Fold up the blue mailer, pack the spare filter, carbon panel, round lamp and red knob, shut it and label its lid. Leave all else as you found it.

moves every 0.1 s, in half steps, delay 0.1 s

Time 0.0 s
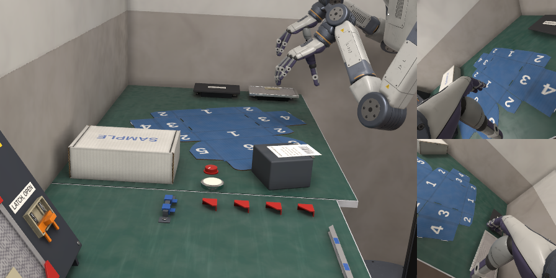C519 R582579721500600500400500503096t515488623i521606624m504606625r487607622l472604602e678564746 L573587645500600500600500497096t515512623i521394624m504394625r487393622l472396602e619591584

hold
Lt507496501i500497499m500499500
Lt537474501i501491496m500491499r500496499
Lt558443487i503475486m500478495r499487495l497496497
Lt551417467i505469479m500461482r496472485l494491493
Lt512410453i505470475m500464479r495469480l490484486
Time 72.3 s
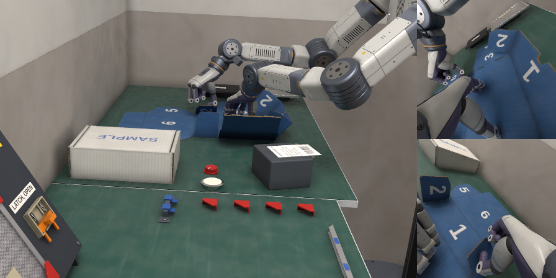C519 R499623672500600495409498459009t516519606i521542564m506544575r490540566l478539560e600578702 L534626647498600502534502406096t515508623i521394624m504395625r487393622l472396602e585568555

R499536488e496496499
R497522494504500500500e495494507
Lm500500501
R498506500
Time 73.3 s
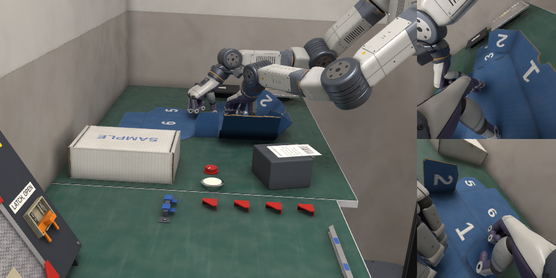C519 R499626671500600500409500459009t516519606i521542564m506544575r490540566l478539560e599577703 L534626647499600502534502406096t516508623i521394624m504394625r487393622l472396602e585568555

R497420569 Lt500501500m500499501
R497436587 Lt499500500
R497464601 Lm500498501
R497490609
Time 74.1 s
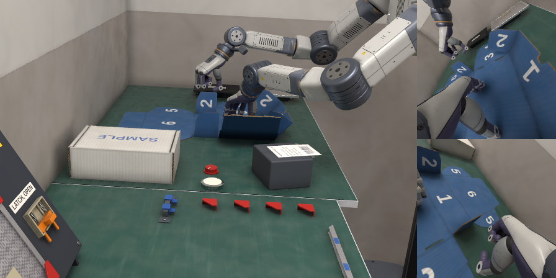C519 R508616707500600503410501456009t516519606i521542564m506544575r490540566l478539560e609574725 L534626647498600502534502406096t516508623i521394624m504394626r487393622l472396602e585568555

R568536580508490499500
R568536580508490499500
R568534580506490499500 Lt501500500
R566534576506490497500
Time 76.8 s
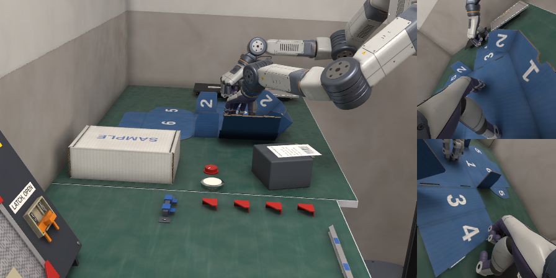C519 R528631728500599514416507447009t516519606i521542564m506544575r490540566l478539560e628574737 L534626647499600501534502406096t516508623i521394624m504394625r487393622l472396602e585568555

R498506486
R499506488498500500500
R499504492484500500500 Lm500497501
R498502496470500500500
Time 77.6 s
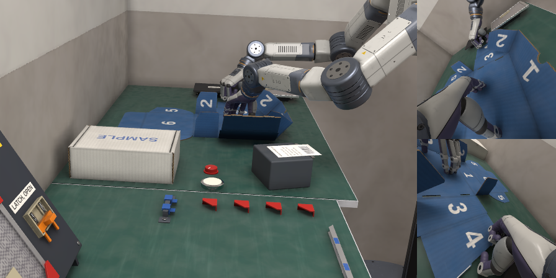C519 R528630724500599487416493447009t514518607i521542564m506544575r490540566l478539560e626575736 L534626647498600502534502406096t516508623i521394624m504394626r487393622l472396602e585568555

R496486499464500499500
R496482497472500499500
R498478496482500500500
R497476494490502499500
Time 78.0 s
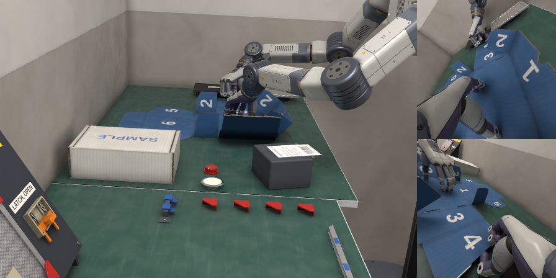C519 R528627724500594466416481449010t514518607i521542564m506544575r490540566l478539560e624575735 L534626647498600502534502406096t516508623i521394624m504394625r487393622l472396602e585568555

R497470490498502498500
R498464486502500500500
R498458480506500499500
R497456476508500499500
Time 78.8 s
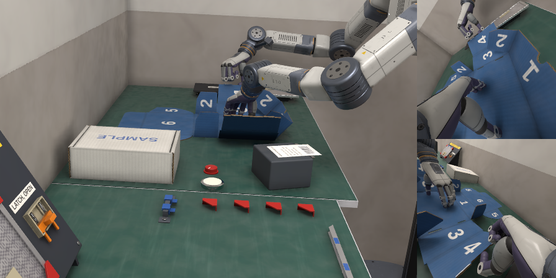C519 R528610716500595470416484448009t514518606i521542564m506544575r490540566l478539560e627573739 L534626647498600501534502406096t516508623i521394624m504394625r487393622l472396602e585568555

R499464444508502501500
R499468440508498501500
R501472429508484503500
R502472419511472505500
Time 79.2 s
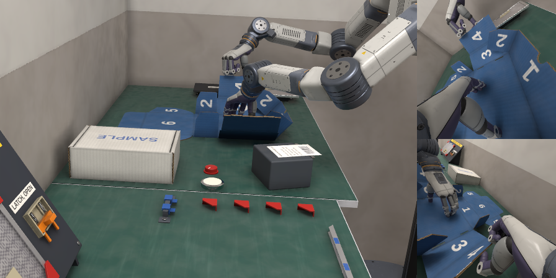C519 R529602705500597476417487447009t515518606i521542564m506544574r490540566l478539560e626572739 L534626647498600501534502406096t516507623i521394624m504393625r487393622l472396602e585568555

R504476405513468506500
R505482395517468506500
R504494391519470504500
R504502403517472504500
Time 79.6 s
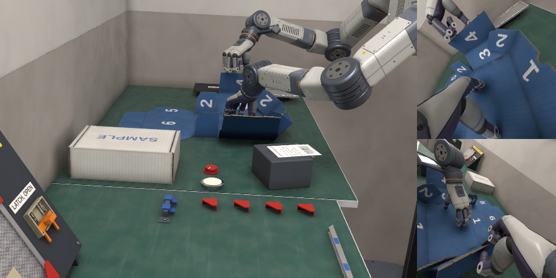C519 R530597685500599487431490428009t515519606i521542564m506544574r490540566l478539560e618573734 L534626647498600501534502406096t516507623i521394624m504393625r487393622l472396602e585568555

R502486453512480502500 Lm499496500
R499464506508488501500
R497448537504494500500
R497450539502494500500
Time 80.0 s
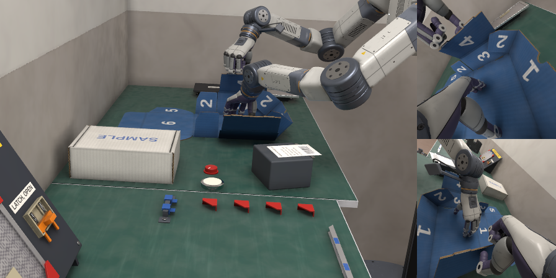C519 R531592678500600496441496419009t516519606i521542564m506544575r490540566l478539560e613570734 L534626647499600501534502406096t516507623i521394624m504393625r487393622l472396602e585568555

R497468525502496500500
hold
R496502502
hold
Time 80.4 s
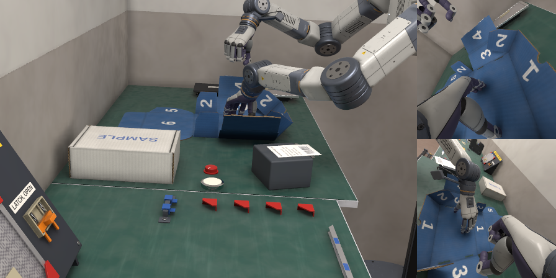C519 R531586682500600497443497418009t516519606i521542564m506544575r490540566l478539560e612567736 L534626647499600501534502406096t516507623i521394624m504393625r487393622l472396602e585568555

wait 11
Lm500497500
hold
hold
hold
hold
hold
hold
hold
Lm499497501
hold
hold
Rt501498504i500495514
Rt502490514i499503543
Rt501479517i498534560 Lt501501500
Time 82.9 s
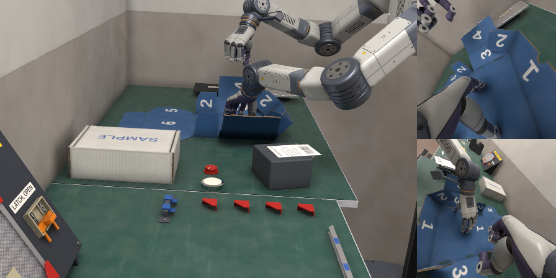C519 R531586682500600497443497418008t517518609i521538571m506544575r490540566l478539560e612567736 L534626647498600501534502406096t516508623i521394624m504394625r487393622l472396602e585568555

Rt498473512i494567545
Rt499479504i495559519
Rt498489499
Ri499511497 Lt502500499
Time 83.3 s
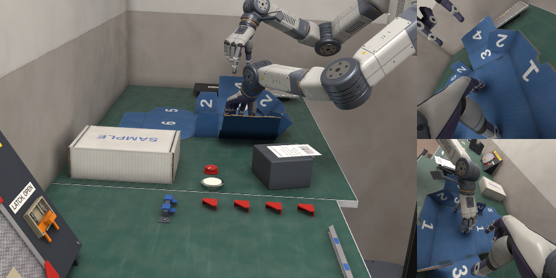C519 R531586682500600497443497418067t516490624i516599626m506544575r490540566l478539560e612567736 L534626647498600502534502406096t516508623i521394624m504394625r487393622l472396602e585568555

hold
hold
R486508502500494502500t500512501i500492501
R474514505500490504500t500517501i500488501
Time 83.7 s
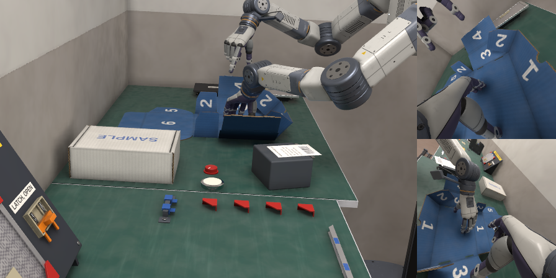C519 R531586682500600497443497418071t515488623i515605624m506544575r490540566l478539560e611567735 L534626647498600502534502406096t517508622i521394624m504393625r487393622l472396602e585568555

R468518504502488504500t500516501i500487501
R468520504502488504500t500513500i500488500 Lm500498500
R468518504503488506500t500515500i500487500
R468518506501488506500t500514500i500488500
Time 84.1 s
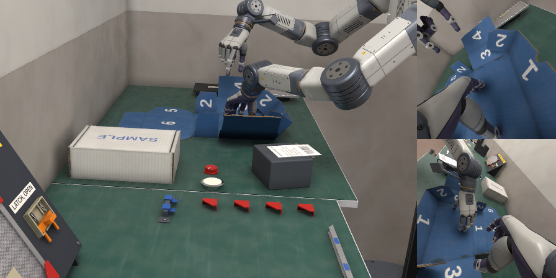C519 R525590683497600498451497413043t515508624i515588625m506544575r490540566l478539560e607567733 L534626647498600502534502406096t517507622i521394624m504392625r487393622l472396602e585568555

R468518506501488506500t500505500i500489500 Lm500499501
R470518506502488504500t500502500i500495500
R470518504502488504500t500501500i500496500 Lm500500501
R468518504503488506500
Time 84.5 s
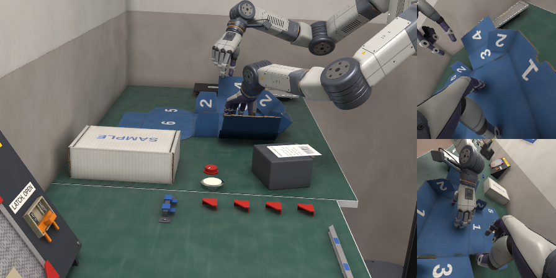C519 R519593684493600499459496409028t515517624i515576625m506544575r490540566l478539560e603566730 L534626647498600501534502406096t517508622i521394624m504392625r487393622l472396602e585568555

R468518506501488506500i500496500l501500499 Lt500501500
R470516504501488506500t501509499i501489498m500500498r500500498l501500498
R470518504502488504500t500504500i500496500m500500499r500500499l501500499 Lm500500501
R470518504502488504500t499500500i499503500m500500501r500500501
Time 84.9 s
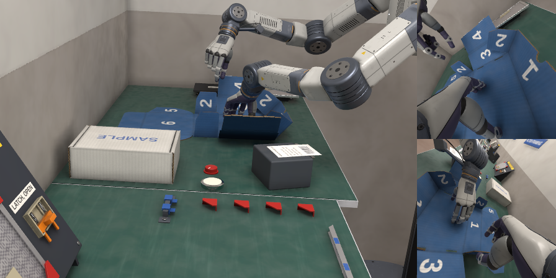C519 R513596685489599499467496406019t516522624i516569625m506544574r490540565l479539559e599564727 L534626647498600501534502406096t517508622i521394624m504393625r487393622l472396602e585568555

R468518504503488506500i499506501m500500501r500500501l500500501 Lm500501501
R468518504501488506500
R470518506501490506500t500499500
R470518506503490506500
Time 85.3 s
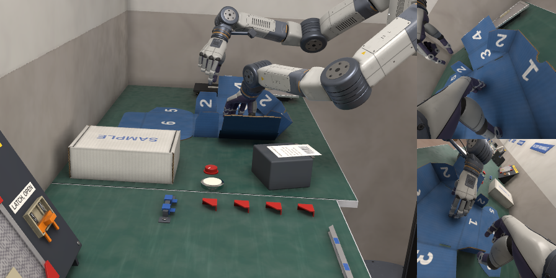C519 R506600686485599499477496403024t515520624i515574625m506544574r490540566l479539560e594562723 L534626647498600501534502406096t517508622i521394624m504393625r487393622l472396602e585568555

R470518506502488504500
R470516504502488504500
R480512502
R492506501500498502500 Lm500501502
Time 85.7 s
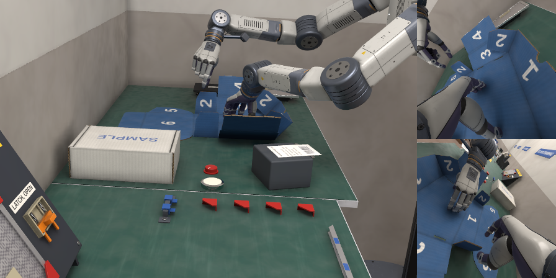C519 R501602686483599500483497401024t515520624i515574625m506544574r490540566l479539560e590559719 L534626647498600502534502406096t517508622i521394624m504393625r487393622l472396602e585568555

Lt499500500
hold
Lm500502501
hold
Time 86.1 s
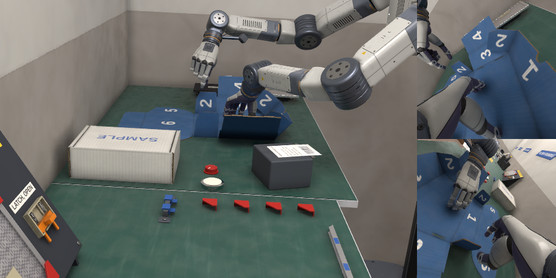C519 R501603686482598500484497401024t515520624i515574625m506544574r490540566l479539560e590560719 L534626647498600502534502406096t516508622i521394624m504393625r487393622l472396602e585568555

hold
hold
hold
hold
Lm501502501
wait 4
Lt499500500m501503501
R496508500t500505500i500495500 Lm501503502
R494526503
R492542503500498500500i500495500
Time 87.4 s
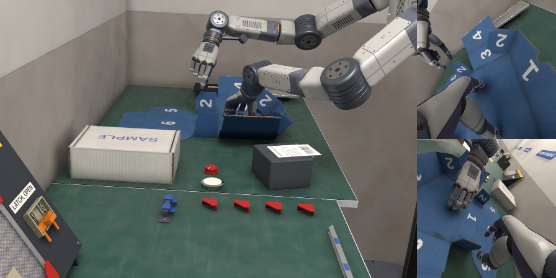C519 R501604687482598500484497401019t515523624i515570626m506543574r490540566l479539560e590560719 L534626647498600502534502406096t516508622i521394624m504393625r487393622l472396602e585568555

R494548503t500504500i500494500
R496540500t500503500i500495500
R498528500t500503500i500494500
R498518500t500504500i500494500 Lt498500500m500503501
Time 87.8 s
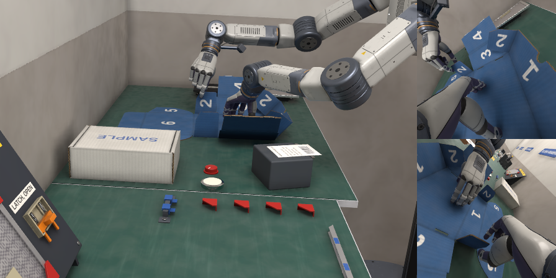C519 R501612687482598499485497401012t515527624i515565626m506543574r490540566l479539560e589561716 L534626647498600502534502406096t516508622i521394624m504393625r487393622l472396602e585568555

Rt500504500i500494500
Rt500504500i500494500
Rt500504500i501494500
Rt500504500i501494500 Lt499499500m501503501
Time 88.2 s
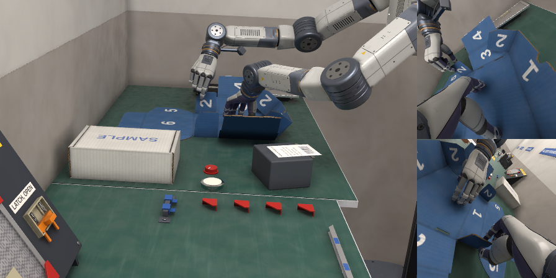C519 R501613687482598500485497401004t515531624i516558626m506543574r490540566l479539560e589561716 L534626647498600502534502406096t516509622i521394624m504393625r487393622l472396602e585568555

Rt500504500i501494499
Rt500504500i501495499
Rt500504500 Lm501504502
Rt500504500i500498500
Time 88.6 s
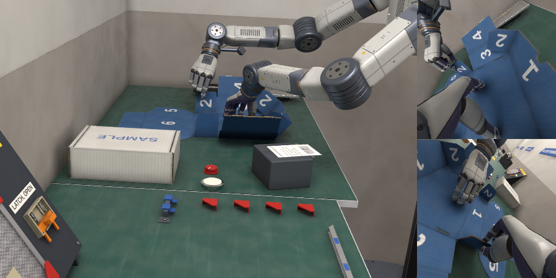C519 R501613687482598500485497401000t515536624i517552625m506543574r490540566l479539560e589561716 L534626647499600501534502406096t516508622i521394624m504393625r487393622l472396602e585568555

Rt500506498i500495498
R498502502t502516493i503483492m500500497r500500497l500501498
R506496501500504502500t503526488i505473485l501500497
R516488502499508504500t504528487i506472484m500500497r500500497
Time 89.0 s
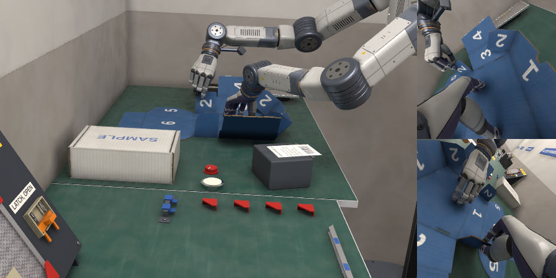C519 R501613687482598500484497401000t515538624i517550625m506544572r490540564l479539558e590562717 L534626647498600502534502406096t516508622i521394624m504393625r487393622l472396602e585568555

R531482502497512506500m500500497r500500497l501501498
R539480503497516506500t504528487m500500497r500500497l501500498 Lm500505501
R546484500495518507500m500500497l500500498
R550488498495518509500m500500497r500500497l500500498
